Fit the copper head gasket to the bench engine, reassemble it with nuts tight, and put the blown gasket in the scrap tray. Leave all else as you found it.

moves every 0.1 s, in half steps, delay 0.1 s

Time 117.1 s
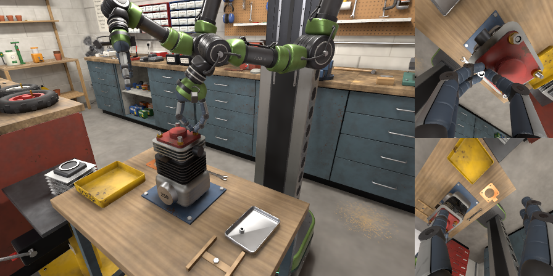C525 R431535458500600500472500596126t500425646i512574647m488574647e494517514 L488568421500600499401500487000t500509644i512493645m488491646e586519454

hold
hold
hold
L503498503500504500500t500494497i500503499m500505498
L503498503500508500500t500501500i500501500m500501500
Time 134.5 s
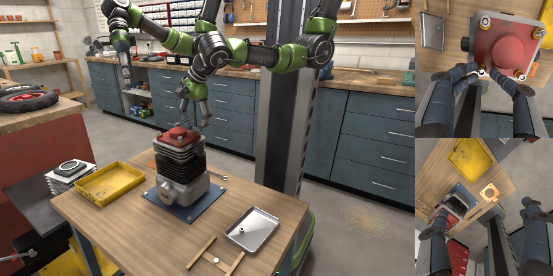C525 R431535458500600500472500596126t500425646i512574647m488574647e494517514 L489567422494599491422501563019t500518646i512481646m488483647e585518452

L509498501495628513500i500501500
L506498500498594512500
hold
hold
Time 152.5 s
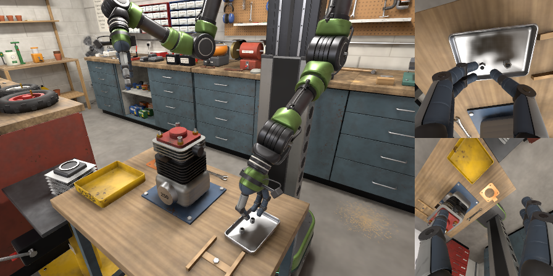C525 R431535458500600500472500596126t500425646i512574647m488574647e494517514 L530620382500600500418500442021t500520646i512482647m488481647e595520447

hold
hold
L503498501
hold
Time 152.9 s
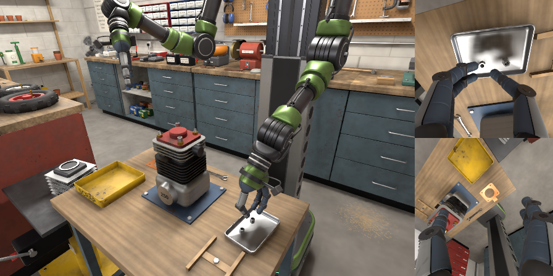C525 R431535458500600500472500596126t500425646i512574647m488574647e494517514 L529619382500600500419500442021t500520646i512482647m488481647e595520448

hold
L488476507500514500500
L473452513500530500500
L455420523500548500500
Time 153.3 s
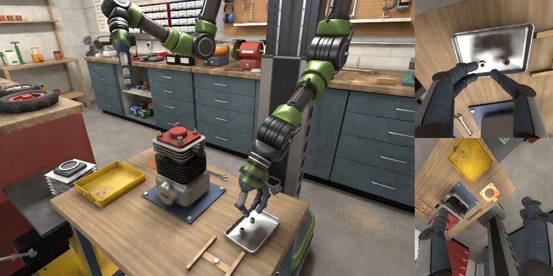C525 R431535458500600500472500596126t500425646i512574647m488574647e494517514 L529617383500600500417500445021t500520646i512482647m488481647e596520448

L445400529497560499500
L436386533498568501500
L432380535498570501500
L431380533500572500500
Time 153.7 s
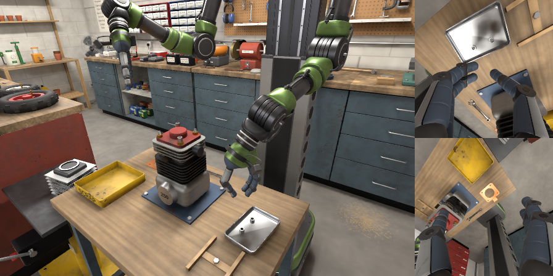C525 R431535458500600500472500596126t500425646i512574647m488574647e494517514 L519602387500600499403500475021t500520646i512482647m488481647e596521450

L433380532500572500500
L433380532500574500500
L432382535500576500500
L431386538500580500500
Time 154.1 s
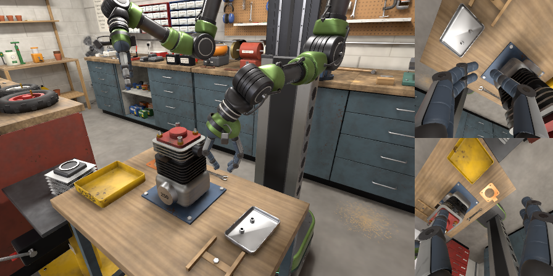C525 R431535458500600500472500596126t500425646i512574647m488574647e494517514 L508582392500600498401500515021t500520646i512482647m488481647e592520448

L427392539500586500500
L425408538498592501500
L423426539499594503500
L425452538501596502500
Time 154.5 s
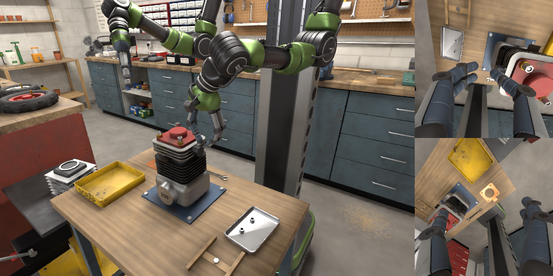C525 R431535458500600500472500596126t500425646i512574647m488574647e494517514 L496566398498600497420501560021t500520646i512482647m488481647e582516442

L427472539501596502500
L432488535501594502500
L440500532501586502500
L457516522501562502500
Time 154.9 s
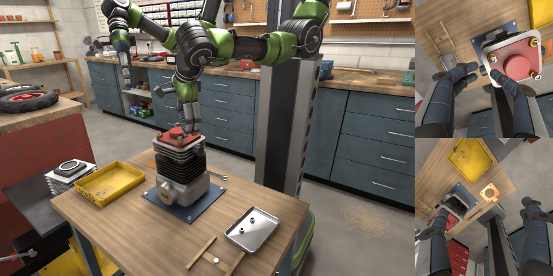C525 R431535458500600500472500596126t500425646i512574647m488574647e494517514 L483561404496600498462500593021t500520646i512482647m488481647e567508436

L476530515500538500500
L492536508
L499532503500506500500
L503520501
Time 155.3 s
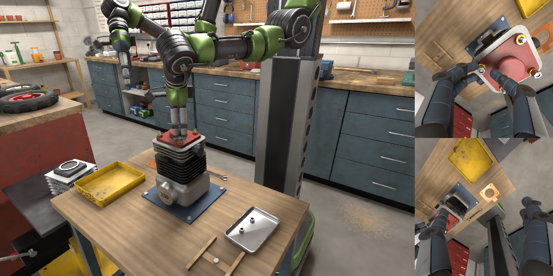C525 R431535458500600500472500596126t500425646i512574647m488574647e494517514 L478566406496600499484500599021t500520646i512482647m488481647e558501433

hold
hold
hold
hold
L504502500499546503500t500497501i500506500m500505500
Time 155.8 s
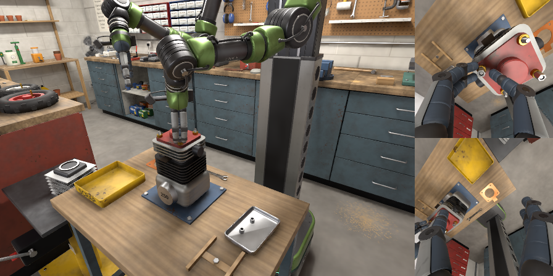C525 R431535458500600500472500596126t500425646i512574647m488574647e494517514 L479568406496600500484500599019t500518645i512482647m488481647e558500433

L506504500499586503500
L507502501499586503500t500496501i500506500m500505500
Lt500495500i500506500m500505500
Lt500494500i500506500m500505500
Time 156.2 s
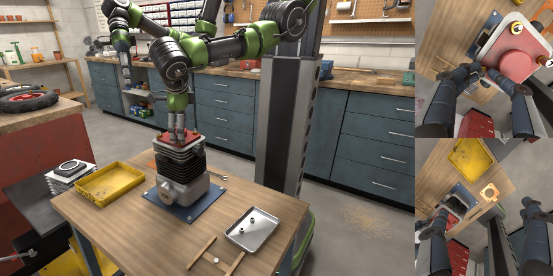C525 R431535458500600500472500596126t500425646i512574647m488574647e494517514 L479569406495600500517500599011t500515646i512487647m488486647e553495431

L505498502500496500500t500494500i500506500m500501500
L503498503500458500500i500503499m500500499
L502498504501420497500t500495498i500505498m500506498
L501498502501390497500t500492495i500507496m500510496
